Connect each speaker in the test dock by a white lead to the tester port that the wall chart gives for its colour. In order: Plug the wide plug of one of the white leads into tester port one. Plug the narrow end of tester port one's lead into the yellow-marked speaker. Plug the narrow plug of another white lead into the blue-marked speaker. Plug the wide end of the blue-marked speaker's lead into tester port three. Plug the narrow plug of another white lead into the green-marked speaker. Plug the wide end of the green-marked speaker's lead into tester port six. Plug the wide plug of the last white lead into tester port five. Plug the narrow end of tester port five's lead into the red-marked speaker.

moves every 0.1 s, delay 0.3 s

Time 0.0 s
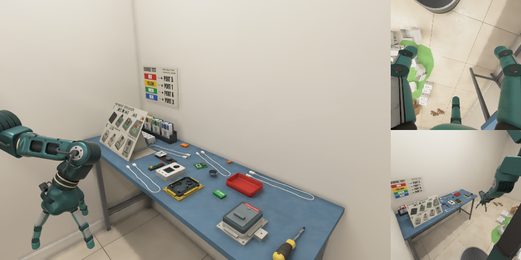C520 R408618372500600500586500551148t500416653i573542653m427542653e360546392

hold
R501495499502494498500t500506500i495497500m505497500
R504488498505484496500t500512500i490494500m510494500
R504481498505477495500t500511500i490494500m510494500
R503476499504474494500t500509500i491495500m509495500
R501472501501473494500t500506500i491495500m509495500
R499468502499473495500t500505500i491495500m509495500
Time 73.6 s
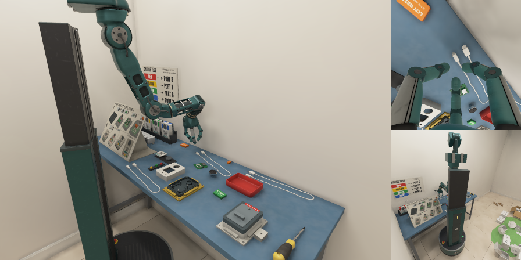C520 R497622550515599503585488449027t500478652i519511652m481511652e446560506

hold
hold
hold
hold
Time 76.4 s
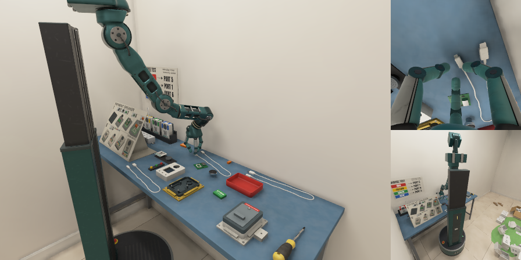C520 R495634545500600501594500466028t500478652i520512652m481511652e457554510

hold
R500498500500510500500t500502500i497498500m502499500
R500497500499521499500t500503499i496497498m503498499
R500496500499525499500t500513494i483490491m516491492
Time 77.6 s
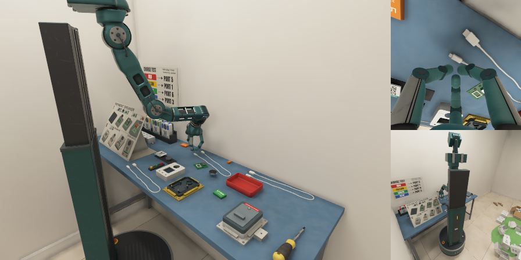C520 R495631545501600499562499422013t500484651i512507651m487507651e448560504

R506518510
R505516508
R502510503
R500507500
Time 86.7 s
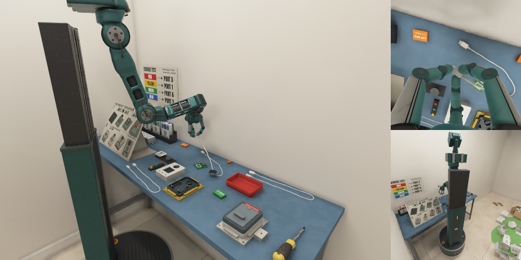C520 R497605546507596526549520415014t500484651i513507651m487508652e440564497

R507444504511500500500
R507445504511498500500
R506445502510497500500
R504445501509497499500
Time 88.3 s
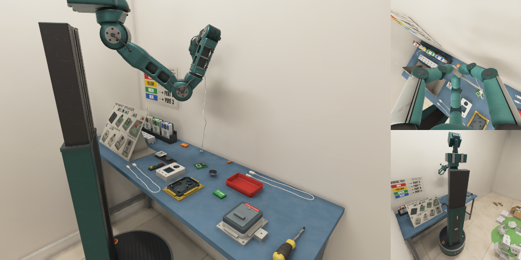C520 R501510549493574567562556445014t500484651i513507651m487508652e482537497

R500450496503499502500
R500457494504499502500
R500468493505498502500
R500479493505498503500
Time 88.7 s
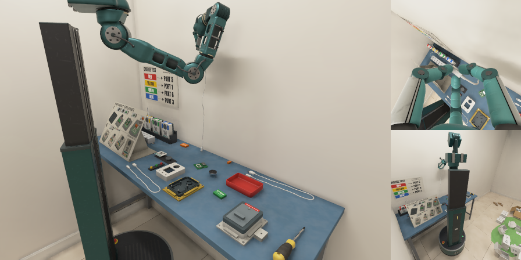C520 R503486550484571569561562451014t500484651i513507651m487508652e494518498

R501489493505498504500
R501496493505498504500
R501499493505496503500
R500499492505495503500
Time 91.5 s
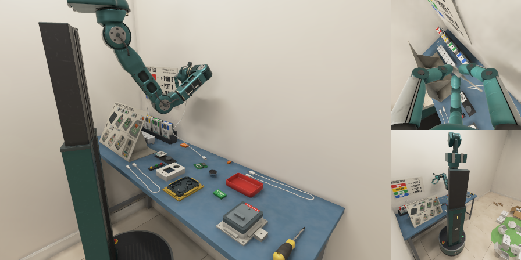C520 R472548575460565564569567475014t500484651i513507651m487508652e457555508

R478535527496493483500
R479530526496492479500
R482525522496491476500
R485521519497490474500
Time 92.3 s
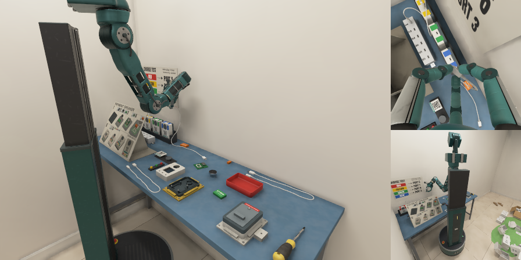C520 R456578597489586549597520487014t500484651i513507651m487508652e442558518

R492512507498486475500
R493513507498486475500
R493514506496485476500
R493515505495484477500
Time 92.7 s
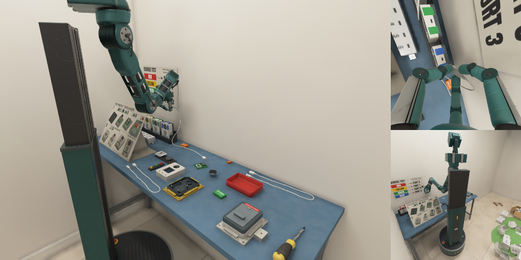C520 R452584601514587548598481505014t500484651i513507651m487508652e435559521

R494517505493484478500
R495519505490483479500
R496521505488483481500
R497521505487485483500
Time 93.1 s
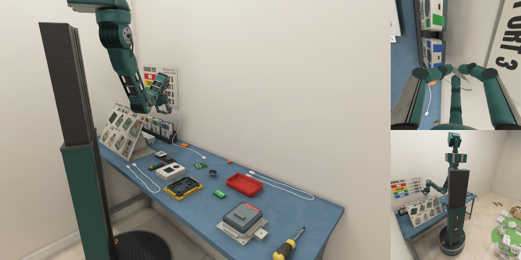C520 R450590604533581548582450528014t500484651i513507651m487508652e428559522

R499513503492491489500
hold
hold
hold
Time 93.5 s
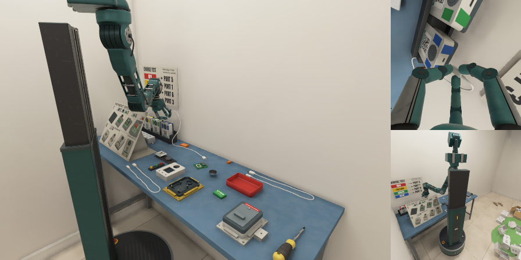C520 R449599606544579544557438554014t500484651i513507651m487508652e424558526

hold
R498505500
R496509500
R497509500499500501500
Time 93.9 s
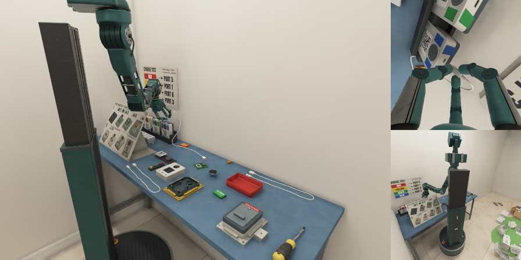C520 R449599606544578544556438555014t500484651i513507651m487508652e423558527

R500506499
R502504498500500500500
R502504497
R502503498
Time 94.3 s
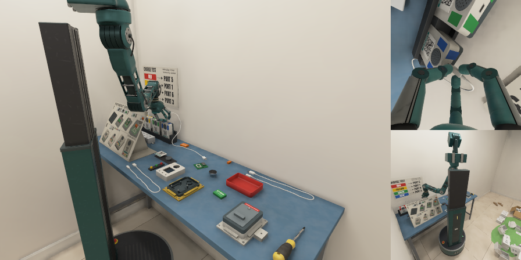C520 R448602606544579543556439556014t500484651i513507651m487508652e423558526

R501502499
R499501499
R498501498
R497500498
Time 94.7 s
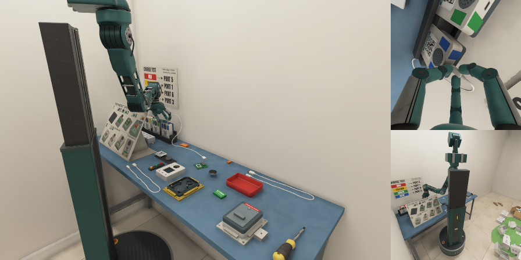C520 R449604605544579543556439555014t500484651i513507651m487508652e423559525

R497499498
R496499498
R497500498
hold
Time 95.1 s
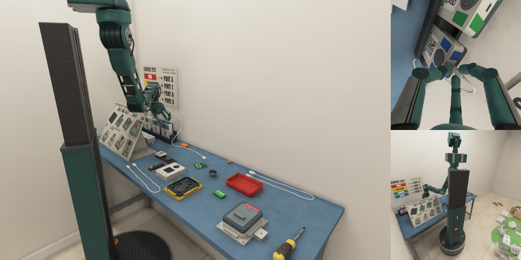C520 R448604604544579543556439555014t500484651i513508651m487508652e423559525

hold
hold
hold
hold
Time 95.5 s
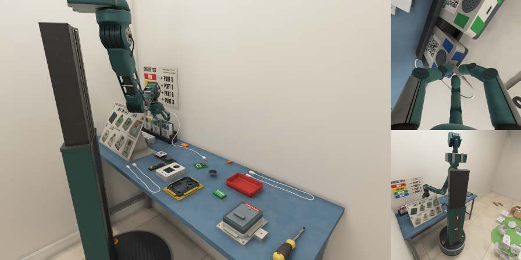C520 R447604604544579543556439555014t500484651i513508651m487508652e423559524

Rt500503499i494497498m506497497
Rt500513494i482490490m518490489
Rt500523486i471483478m530483477
Rt500524483i466480470m534480469
R499501499t500514489i467481470
Rt500507494
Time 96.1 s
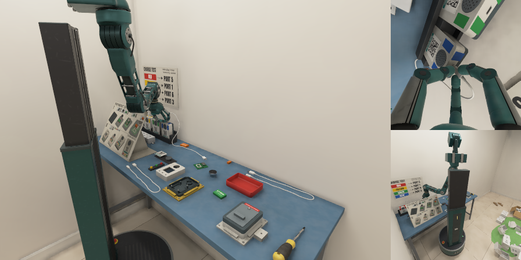C520 R447604604544579543556439555006t500493648i511506650m488507651e423559524

R499501499
R499501499
hold
hold
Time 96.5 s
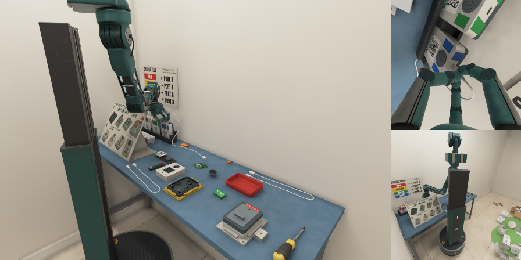C520 R447604603544579543556438555002t500503641i511506650m489506650e422559524

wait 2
R500503500
R500505499
R499507499
R499508499
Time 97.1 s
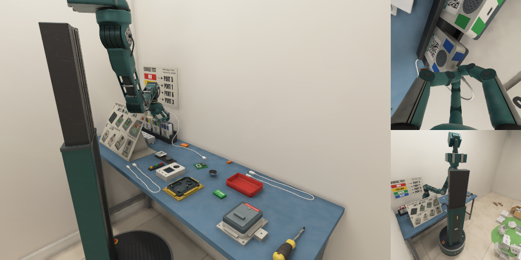C520 R447604603544579543556438555002t500503641i511506650m489506650e422559524

R499509499
R499510499
R500509499
R500508499m533481471
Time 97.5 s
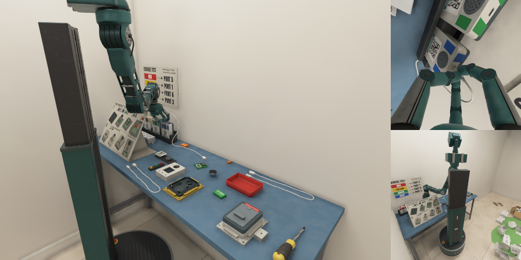C520 R446605603544578544556438555002t500503641i511506650m489506650e422560523

R500508499
R500507499
R500503500
R501499500
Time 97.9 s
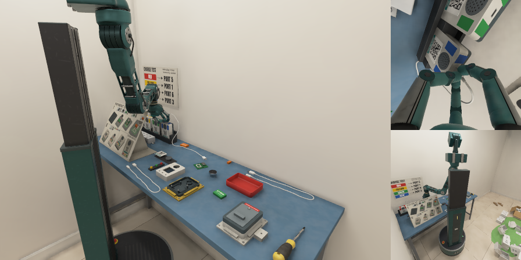C520 R446606603544578544556437555002t500503641i511506650m489506650e422560523

R501497501
hold
R501498500
hold
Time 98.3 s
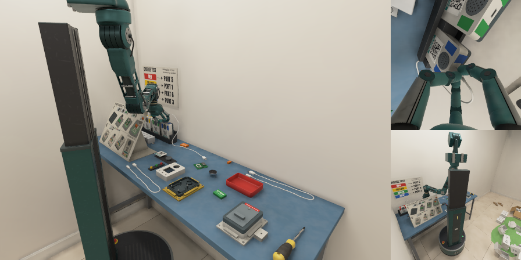C520 R446606603544579543556438555002t500503641i511506650m489506650e422560523

R500498500
hold
hold
hold
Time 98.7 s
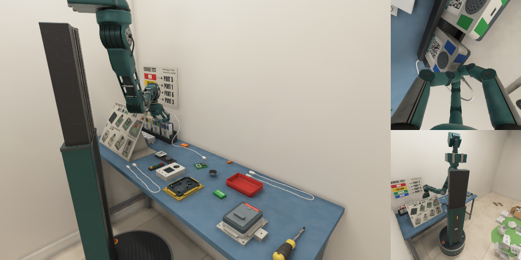C520 R447605603544579543556439556002t500503641i511506650m489506650e422560523

hold
R499498499
hold
hold
hold
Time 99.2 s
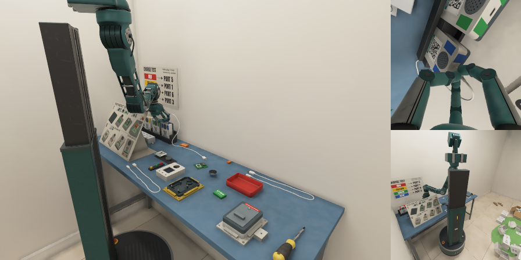C520 R447605603544579543556439556002t500503641i511506650m489506650e422559524

Rt500503498i481489488m519489488
Rt500499500i499500500m501500500
Ri501500500m499500500
Rt500499500
hold
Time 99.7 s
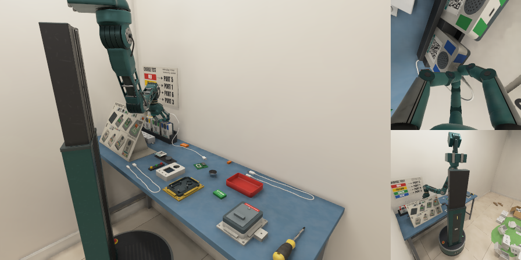C520 R446605603544579543556439555002t500503641i511506650m489506650e422559524

hold
hold
R498490497503500500500
R496479495505499499500m502499499
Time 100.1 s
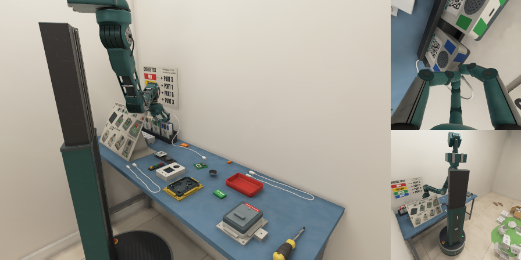C520 R446605603544579543556439555004t500501641i513508651m487508651e422559524

R496470491509497496500
R498466489512494492500t500492505i501500500m499500500
R508464488511490487500t500487508i502501501m498501501
R520464489508487483500t500483509i505503502m495503502
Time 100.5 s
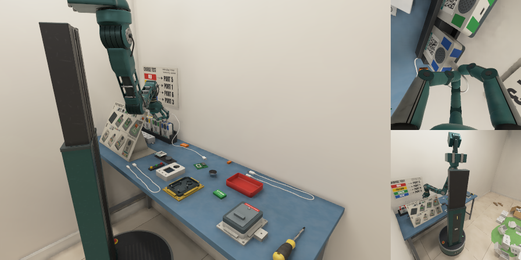C520 R445599602544576548555435553003t500501642i512507650m488507651e422560521

R533468486504486480500t500484506i507504502m493504502
R541473483499487480500t500488503
R545480479495489482500m496502500
R546486475492490484500i502501500m498501500
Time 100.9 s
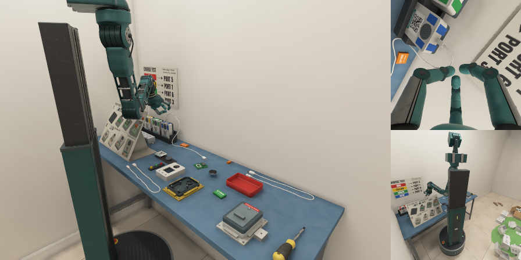C520 R451583597548559565532419549015t500487650i515509652m485509652e420564511

R546492470489491486500
R544496466486493488500t500502500i498499500m502499500
R542501463484494490500t500503499i495497498m504497498
R539505460483494492500t500510496i486492493m514492493
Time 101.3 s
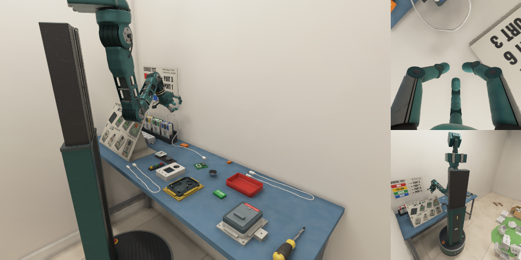C520 R470575588550552569502419559029t500477652i520511652m480511652e423565505

R535510458482494495500t500501500i497499499m503499499
R532514457481495497500t500506498i492495496m509495496
R529518458480495500500t500496503i507504504m493504504
R527523459479494502500
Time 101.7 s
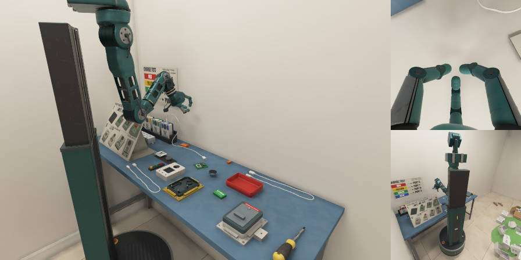C520 R487576571550561561485436575012t500484650i512507649m488507649e425565502

R526529462479494504500
R525534466478494507500
R524540473478494509500t500499500
R522545479479493510500
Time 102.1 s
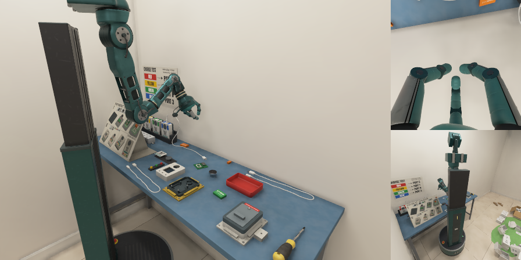C520 R499585553545577546477460589020t500481652i516509652m484509652e428565501

R520548486480492511500
R518550491481492512500
R513550496483492513500
R508548499484491512500
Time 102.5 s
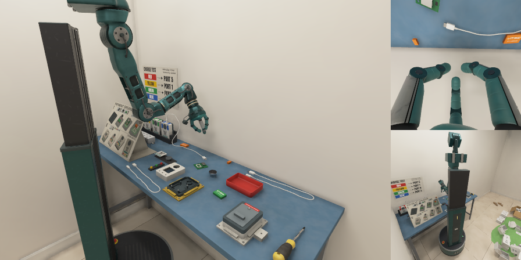C520 R509603541529593523471485595024t500480653i518510652m482510652e436564504

R502541501487491511500
R498531501490493509500
R498517500495497505500
R499505500498499501500
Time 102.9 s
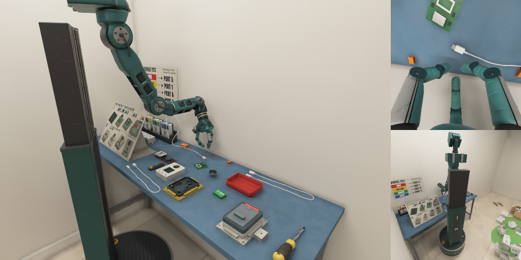C520 R513624538509600501460503592024t500480652i518510652m482510652e448558513

hold
R499500500500500500500
hold
hold
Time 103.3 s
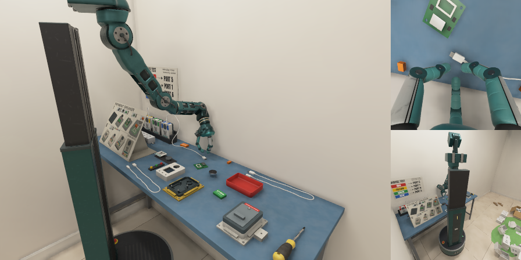C520 R513631538503600494455506589024t500480652i518510652m482510652e454553518

hold
hold
hold
R500500499
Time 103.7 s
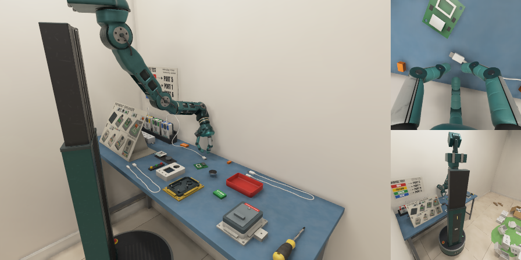C520 R512631538503600495456506589024t500480652i518510652m482510652e454553518

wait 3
R495510496
R490518492
R491516493
R497510498
R500507500
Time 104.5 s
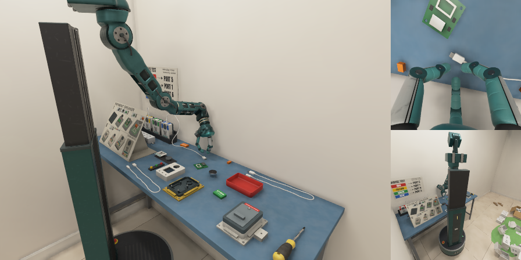C520 R512632538503600495456506589024t500480652i518510652m482510652e454553518

R501505500
R501504500
R500504500
R500503500
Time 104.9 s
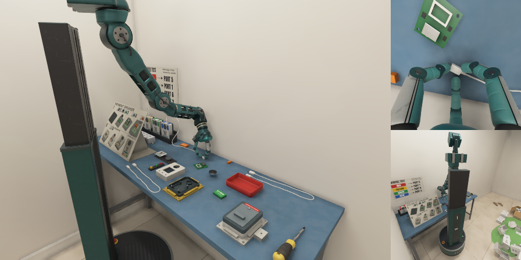C520 R510638536503600495456506589024t500480652i518510652m482510652e453554518

hold
hold
Ri498499500m502499500
Ri496498500m504498500
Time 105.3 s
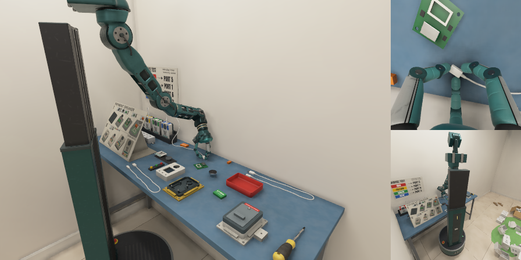C520 R510639536503600494456506589024t500479652i518510652m482510652e454553518

hold
Ri496497500m504498500
Ri499499500m501500500
Rt500504499i495497498m504497498
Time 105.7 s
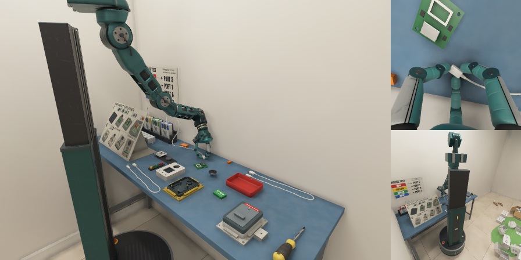C520 R510639536503600494456506589021t500479652i516509653m484509652e454553518

hold
R499498500
R499495500t500503499
R500492500
R500491500
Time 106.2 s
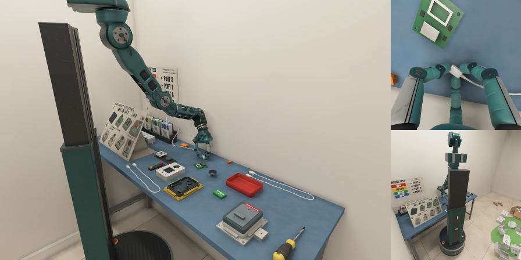C520 R510639536503600494456506589019t500480652i515509653m485508653e454553518

R500494500
hold
hold
R494487500502499497500
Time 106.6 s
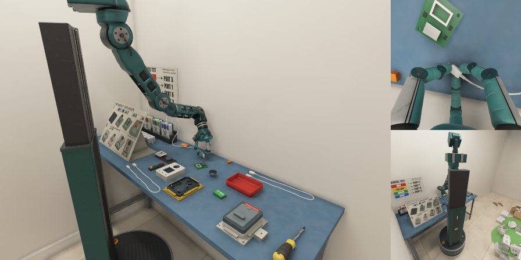C520 R510636536503600495456506589017t500482652i515508653m485508653e452554517

R486474500505499494500
R476468499508500492500
R470467499510500491500
R465464501512500490500
